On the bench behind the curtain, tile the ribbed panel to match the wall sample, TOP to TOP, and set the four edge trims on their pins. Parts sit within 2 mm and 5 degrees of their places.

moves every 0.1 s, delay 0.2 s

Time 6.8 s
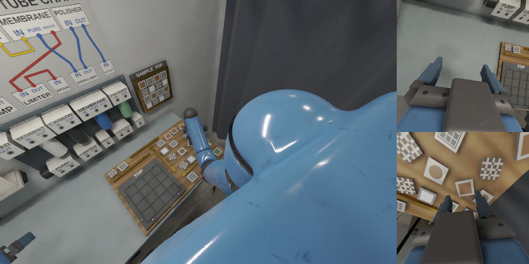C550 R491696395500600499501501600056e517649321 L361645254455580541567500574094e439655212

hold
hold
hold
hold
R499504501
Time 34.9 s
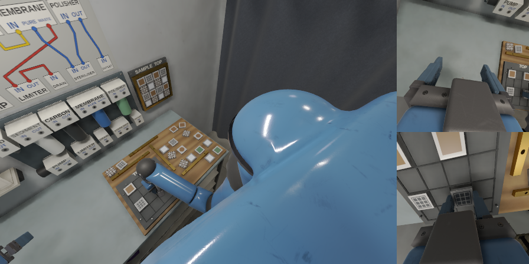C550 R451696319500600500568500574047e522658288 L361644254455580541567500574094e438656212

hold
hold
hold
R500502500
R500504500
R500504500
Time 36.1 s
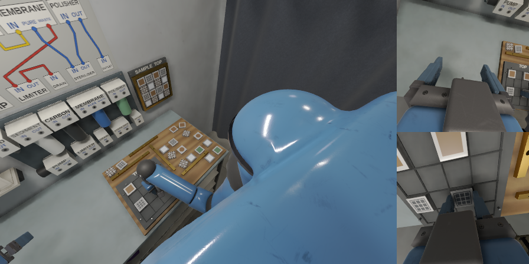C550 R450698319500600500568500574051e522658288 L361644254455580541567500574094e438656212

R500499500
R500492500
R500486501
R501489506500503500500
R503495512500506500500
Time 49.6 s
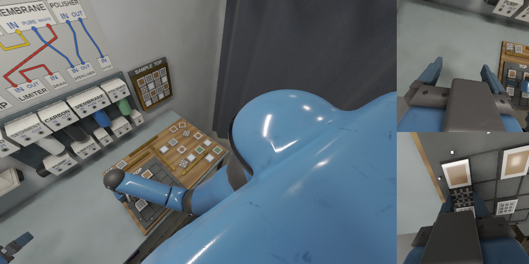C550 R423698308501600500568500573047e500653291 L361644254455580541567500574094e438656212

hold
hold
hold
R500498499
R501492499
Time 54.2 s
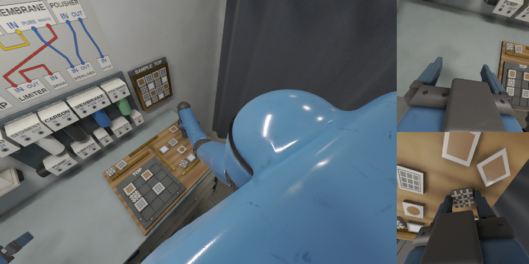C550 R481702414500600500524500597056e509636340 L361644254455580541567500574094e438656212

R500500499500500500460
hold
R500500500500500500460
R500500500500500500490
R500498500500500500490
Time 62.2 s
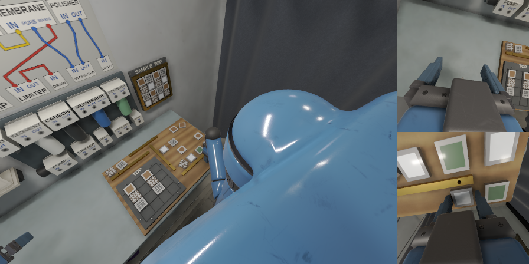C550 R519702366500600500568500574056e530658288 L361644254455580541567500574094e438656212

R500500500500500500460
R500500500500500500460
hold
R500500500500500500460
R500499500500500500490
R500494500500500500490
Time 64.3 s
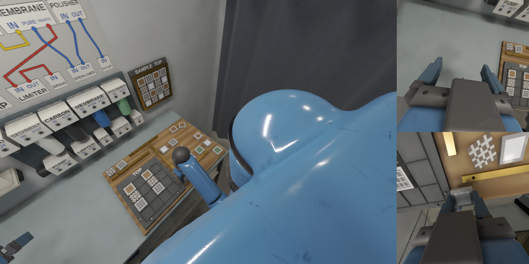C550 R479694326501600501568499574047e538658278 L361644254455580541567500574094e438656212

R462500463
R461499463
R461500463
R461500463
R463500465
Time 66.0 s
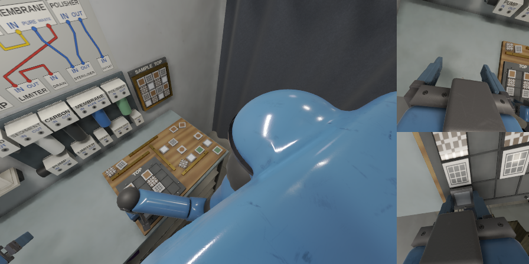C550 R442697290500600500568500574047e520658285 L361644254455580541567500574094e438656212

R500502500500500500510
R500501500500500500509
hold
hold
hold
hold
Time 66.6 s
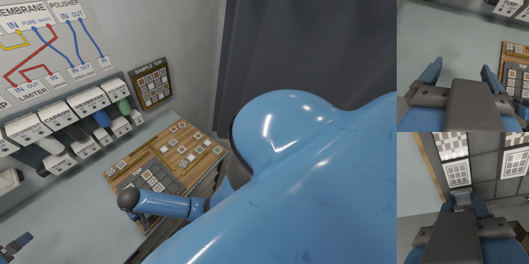C550 R442697290500600500568500574056e520658285 L361644254455580541567500574094e438656212

R500499500
R500495500
R501491501
R504492505
R508495511
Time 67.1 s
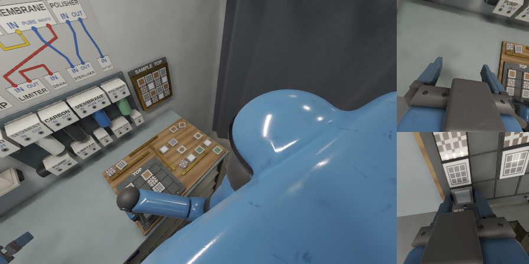C550 R443695291500600500568500574056e519657285 L361644254455580541567500574094e438656212

R515498520
R521499527
R526500534
R529500539
R530500541
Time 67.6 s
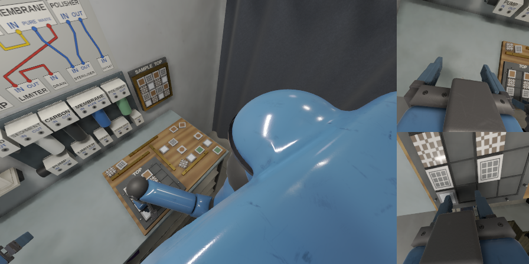C550 R451694303500600499568500574056e526658286 L361644254455580541567500574094e438656212

R530500542
R530500542
R531500542
R531500542
R531500542
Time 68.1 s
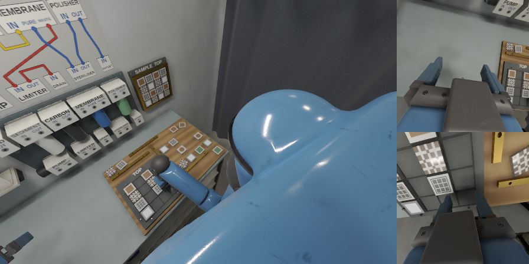C550 R468694326500600499568501574056e532658284 L361644254455580541567500574094e438656212

R530500542
R530500542
R530500542
R531500542
R531500543
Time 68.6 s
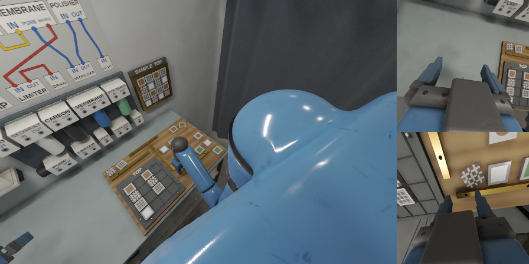C550 R485694349500600499568501574056e529658287 L361644254455580541567500574094e438656212

R530500543
R530499542
R530499542
R531500542
R530500542
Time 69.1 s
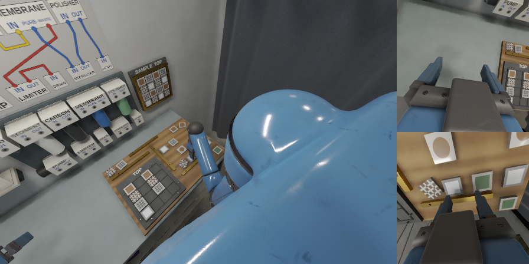C550 R503694375500600499568501574056e525657300 L361644254455580541567500574094e438656212

R527501538
R523503533
R518505525
R512506518
R507505510
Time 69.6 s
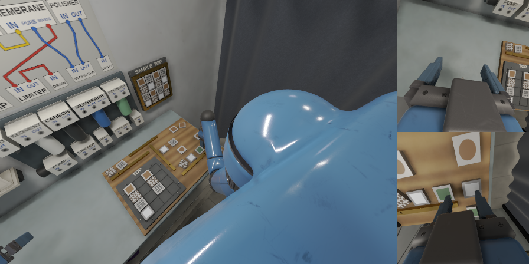C550 R515696391500600499568501574056e526653314 L361643254455580541567500574094e438656212

R503502505
R501501502
hold
hold
hold
hold
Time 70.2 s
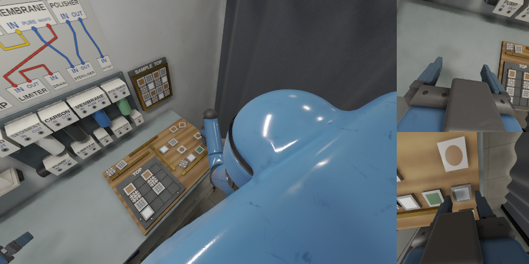C550 R517697394500600500568500574056e526652316 L361644254455580541567500574094e438656212

R499505499
R499511499
R500511500
R500508500
hold
hold
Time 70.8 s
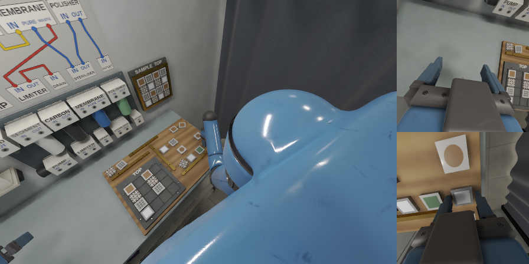C550 R517702394500600500568500574056e526653316 L361644254455580541567500574094e438656212

R500500500500500500460
R500500500500500500460
R500499500500500500460
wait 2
R500500500500500500460
R500498500500500500490
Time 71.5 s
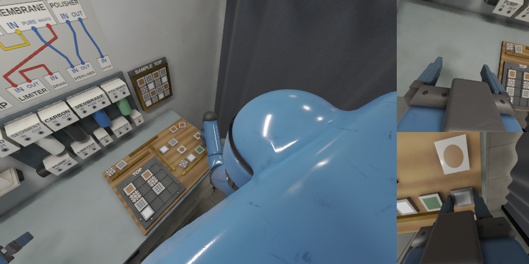C550 R517702394500600500568500574047e526653316 L361644254455580541567500574094e438656212

R500490500500500500490
R500482499500500500490
R497481495
R492485488
R487491480
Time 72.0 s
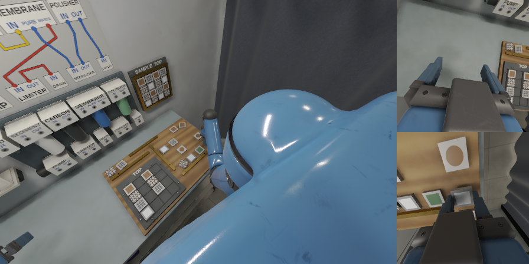C550 R516696393500600500568500574047e526653316 L361644254455580541567500574094e438656212

R482497473
R477500466
R473500461
R472500459500500501500
R472500459
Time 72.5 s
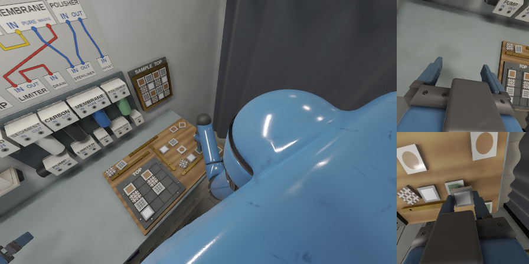C550 R506694377501600500568499574047e525656303 L361644254455580541567500574094e438656212

R472500459
R472500459
R472500458
R472500458
R472500459
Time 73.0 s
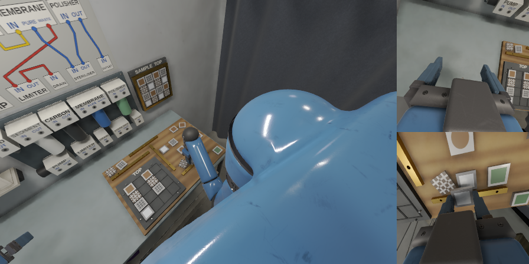C550 R490694354500600500568499574047e528658288 L361644254455580541567500574094e438656212

R472500459
R471500459
R471500459
R471500459
R472500459
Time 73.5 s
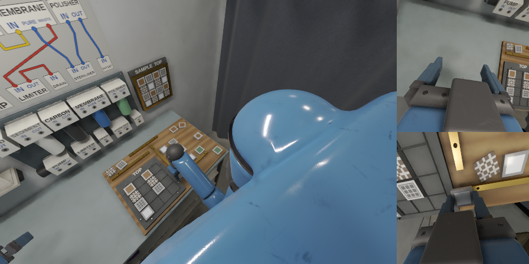C550 R475694331500600501568499574047e533658282 L361644254455580541567500574094e438656212

R475500463
R478501468
R483504476
R488505484
R492505491
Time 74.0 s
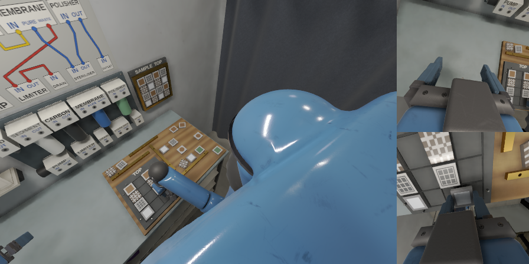C550 R463695313500600501568499574047e534658283 L361644254455580541567500574094e438656212

R496505495
R498504498
hold
hold
R500499500
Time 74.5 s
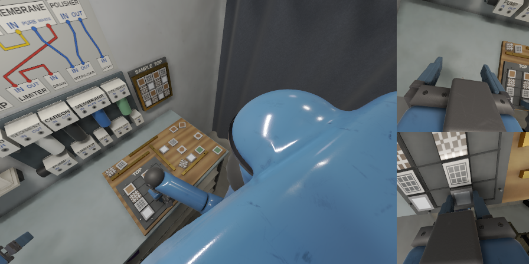C550 R460697310500600500568500574047e533658284 L361644254455580541567500574094e438656212

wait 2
R500501500
R500503500
R500504500
R500503500500500500510
R500501500500500500509
hold
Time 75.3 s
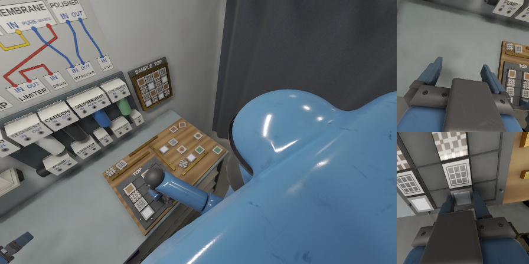C550 R460698310500600500568500574047e534658283 L361644254455580541567500574094e438656212

R500500500
R500499500
R500493500
R500487501500501500500
R500489505500504500500
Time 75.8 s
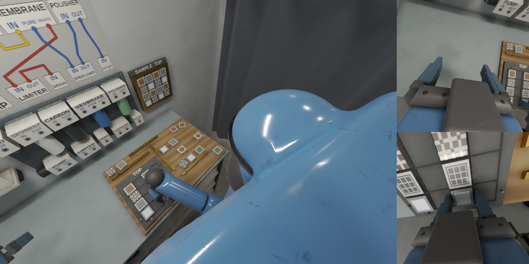C550 R460697310500600500568500574056e533658284 L361644254455580541567500574094e438656212

R500494510500508500500
R501498517500513500500
R501500524500517500500
R500500531500519500500
R500500536500519500500
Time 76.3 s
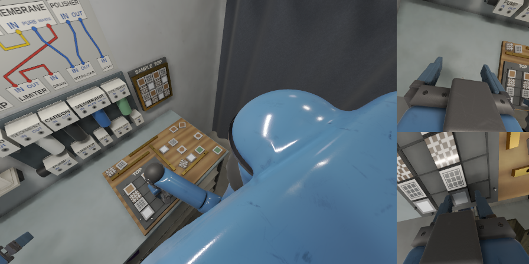C550 R460694316500600500579500562056e530658285 L361644254455580541567500574094e438656212

R501500538500518500500
R501499537501518500500
R500499537501519499500
R500500538500519499500
R501500538500518500500
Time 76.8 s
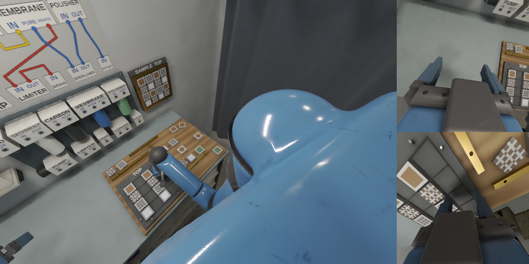C550 R460694336500600500595500530056e521657291 L361644254455580541567500574094e438656212

R501499537501518500500
R500499537501518500500
R500500537501519500500
R501500537501519500500
R501499537500518500500
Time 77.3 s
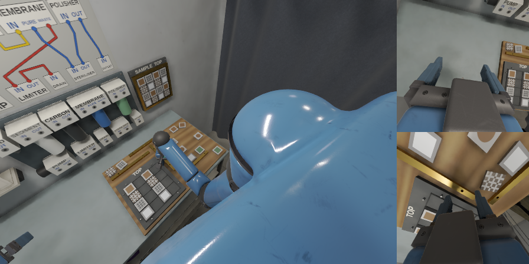C550 R460694359500600500600500491056e513655303 L361644254455580541567500574094e438656212

R500499537500518500500
R500499537501518500500
R500499538501518500500
R500500537500519500500
R501501533500518500500
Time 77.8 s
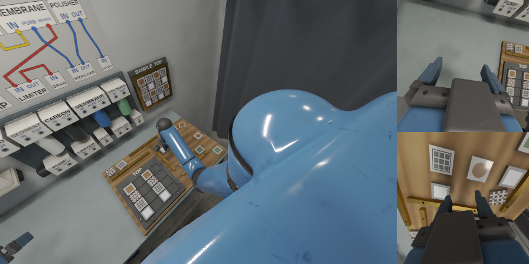C550 R460694378500600500592500460056e507649316 L361644254455580541567500574094e438656212

R501503528501516500500
R500505521501513500500
R500506515501509500500
R500504509501505501500
R500503504
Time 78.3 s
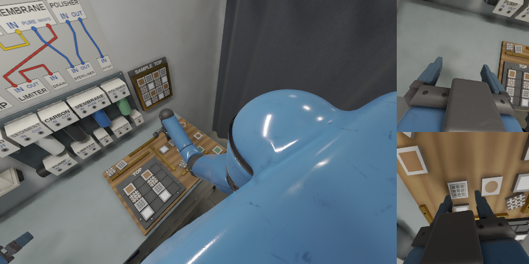C550 R460696394500600500575500433056e503643327 L361644254455580541567500574094e438656212

hold
R500500500500500500500
hold
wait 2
R500505500
R500511500
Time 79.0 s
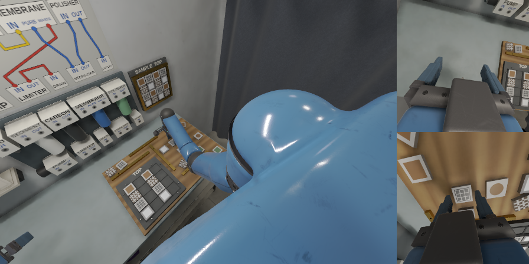C550 R460697395500600500573500432056e503643327 L361644254455580541567500574094e438656212

R500511499
R500507499
R500503500
hold
hold
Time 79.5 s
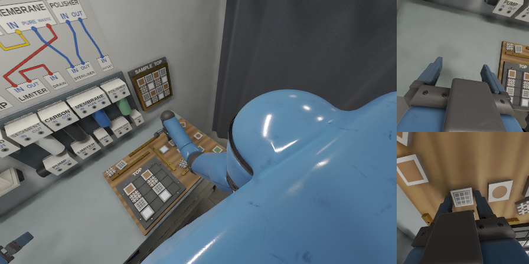C550 R460702395500600500574500432056e503643327 L361644254455580541567500574094e438656212

R500500500500500500460
R500500500500500500460
R500499500500500500460
hold
R500500500500500500460
R500500500500500500490
R500498500500500500490
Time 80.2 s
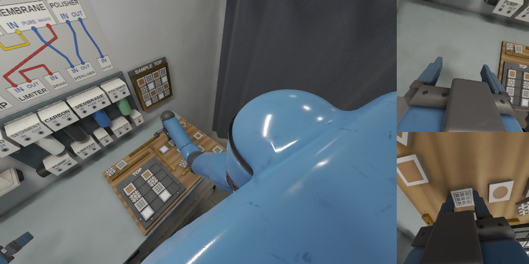C550 R460702395500600500574500432047e503643328 L361644254455580541567500574094e438656212

R500490500500500500490
R499482499
R497481494
R494485488
R489492480
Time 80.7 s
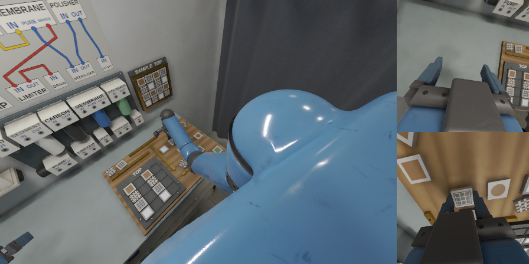C550 R460697395500600500573500432047e503643327 L361644254455580541567500574094e438656212

R484497472
R480500465
R477500460
R476500458
R476500457
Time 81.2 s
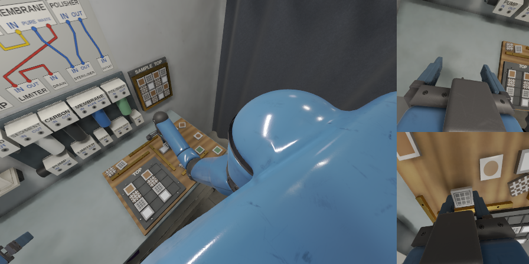C550 R452694380500600500573500432047e502647317 L361644254455580541567500574094e438656212

R476500457
R476499458
R477500458
R477500458
R476500458
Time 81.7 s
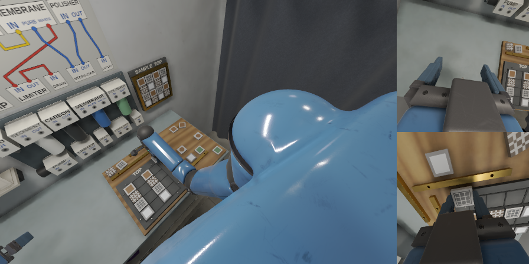C550 R437694354500600500573500432047e500650307 L361644254455580541567500574094e438656212

R476500459
R479500462
R482501468
R486503476
R490504483
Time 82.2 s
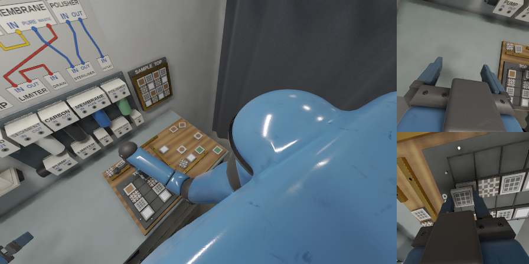C550 R425694333500600500573500432047e497650300 L361644254455580541567500574094e438656212

R495505490
R498505495
R499503499
R500501500
hold
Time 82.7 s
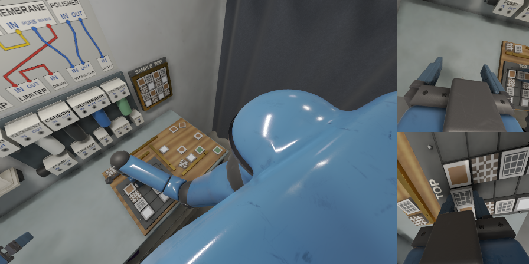C550 R422697327500600500574500432047e496650298 L361644254455580541567500574094e438656212

hold
hold
R500501500
R501504500
R501504500
R500503500500500500510
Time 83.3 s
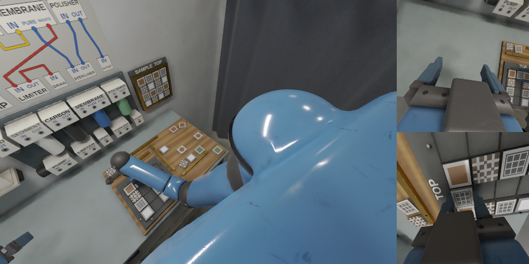C550 R422698327500600500574500432047e496650298 L361644254455580541567500574094e438656212

R500501500500500500505
hold
hold
hold
hold
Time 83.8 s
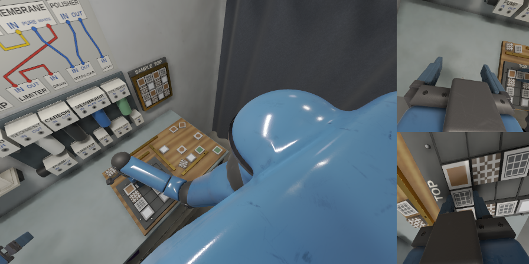C550 R422698327500600500574500432052e496650298 L361644254455580541567500574094e438656212

R500498500
R500492500
R500487500
R499489501500496500500
R497494503500492500500
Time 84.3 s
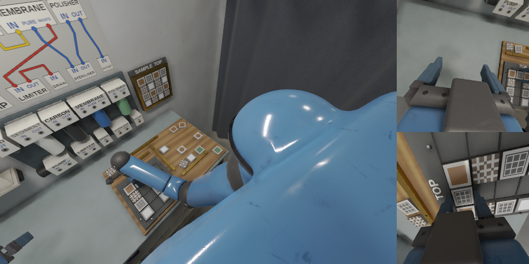C550 R422695327500600500574500433052e496650298 L361644254455580541567500574094e438656212

R494498505500488500500
R492499506500484500500
R490500508500483500500
R489500509500483500500
R489499509500483500500
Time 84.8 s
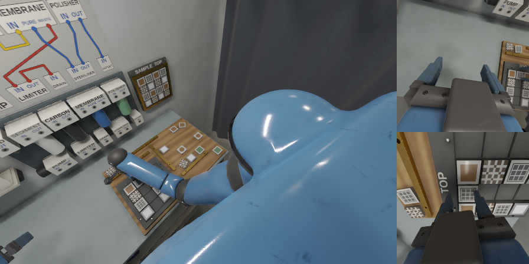C550 R419694330500600500588500452052e492648300 L361644254455580541567500574094e438656212

R489498509500483500500
R488497509500483500500
R488498509500482500500
R489498509500482500500
R489498509500483500500
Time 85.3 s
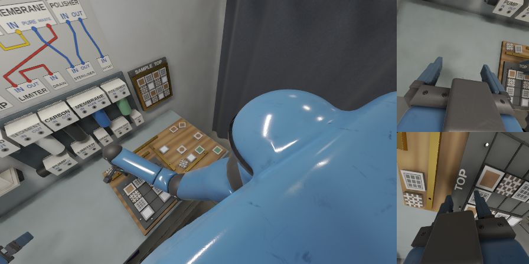C550 R412693336500600499599500488052e485644304 L361644254455580541567500574094e438656212

R489498509501483501500
R489498509501483501500
R489497509500483500500
R489497509500483500500
R488498509500483500500
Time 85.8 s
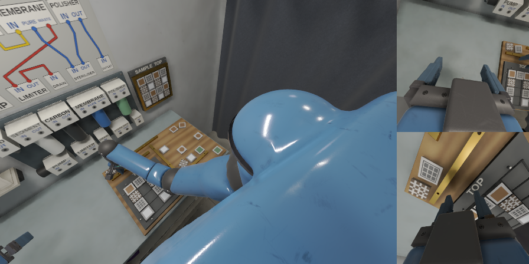C550 R406692340500600500598500518052e479639308 L361644254455580541567500574094e438656212

R488498509500483500500
R489498509500483500500
R489498509500483500500
R488497509500483500500
R488497509500483501500
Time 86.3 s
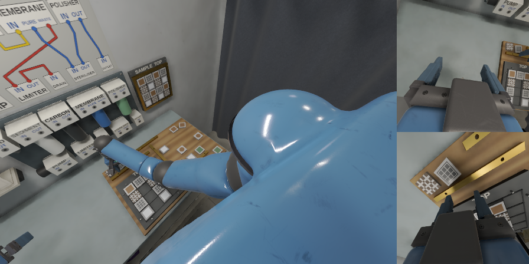C550 R399692345501600500587500549052e472631312 L361644254455580541567500574094e438656212

R489498509500483501500
R489498509500483500500
R490498509501484500500
R491498507501485500500
R494499505500488500500
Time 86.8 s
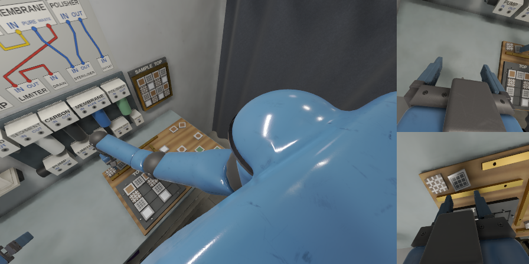C550 R393691351500600500565500576052e465622316 L361644254455580541567500574094e438656212

R495498504500491500500
R498499502500495500500
R499499501
hold
hold
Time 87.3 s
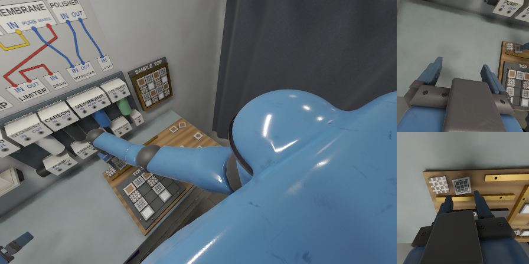C550 R391690352501600500555500583052e461616318 L361644254455580541567500574094e438656212

hold
R500502500 L500502500
R500508500e500509500 L500508500e500509500
R500515500e501518499 L500515500e499516500
R500517499e501520499 L500516500e498518501
R499512500e500514500 L500512500e499513500
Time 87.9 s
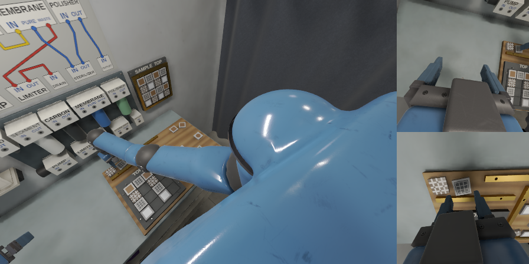C550 R391690352500600500556500583052e461617318 L361644254455580541567500574094e438657212

hold
hold
hold
hold
hold
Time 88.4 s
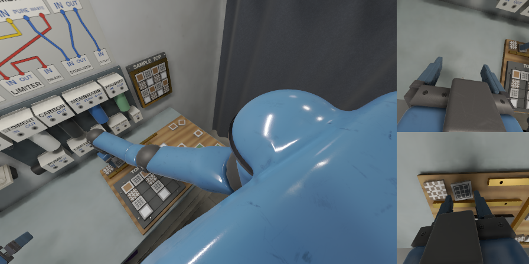C550 R391690352500600500556500583052e461616318 L361643254455580541567500574094e438656212

R500506500
R500511500500499500500
R501511500
R501507500
R500503500
